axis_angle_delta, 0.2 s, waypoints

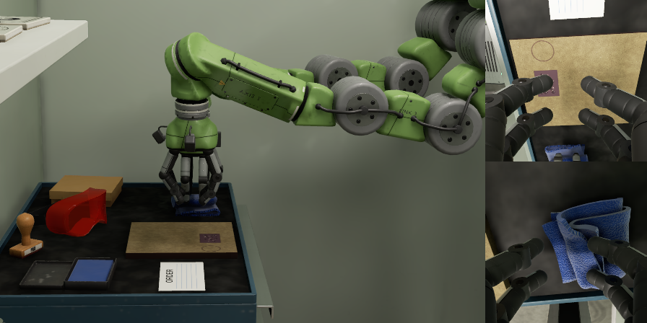R 635 23 48, -1 0 -100, 3 -100 0, 41, tips 18 -28 146, 18 28 146, -18 29 147, -18 -28 146. L 621 242 110, 0 -9 -100, 100 3 -1, 26, tips 18 21 146, 18 -21 147, -18 -21 146, -18 21 146. Camera 483 1643 518, 3 -97 -24, -100 -4 2

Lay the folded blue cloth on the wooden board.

right position: 0.0 0.4 0.7; rotation: 0.90 -0.44 -0.03 0.1; gripper: 4.1; thumb: 0.0 0.0 0.0; index: 0.0 0.1 0.0; middle: 0.0 0.0 0.0; ring: 0.0 0.0 0.0
left position: 0.0 0.0 0.0; gripper: 2.6; thumb: 0.0 0.0 0.0; index: 0.0 0.0 0.0; middle: 0.0 0.0 0.0; ring: 0.0 0.0 0.0
